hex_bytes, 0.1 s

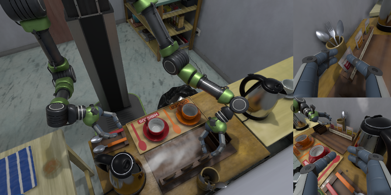R -148 666 337, 81 47 -35, -40 0 -92, 26, tips 0 -22 146, 12 21 146, -12 21 146. L 250 746 270, -32 41 -85, -77 41 49, 20, tips 0 19 145, 12 -18 146, -12 -18 146. Base. Camera 865, -2 80 61, 100 3 0

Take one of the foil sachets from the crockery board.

800800800800800800CA38008008008008008008008008007B782281F7D98037FAE5F8007E37F78008157FE8008157FE800800800
